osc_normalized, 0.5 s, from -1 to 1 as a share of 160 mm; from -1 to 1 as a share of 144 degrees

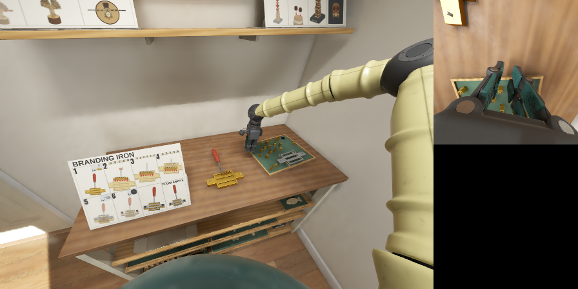R 807 -144 93, -1 1 -100, 99 13 -1, 19. Base. Camera 136 5 664, 77 6 -64, 7 -100 0

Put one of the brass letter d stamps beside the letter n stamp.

[0.495, -0.533, -0.063, 0.000, 0.002, -0.039, 0.66, 0.000, 0.000, 0.000]
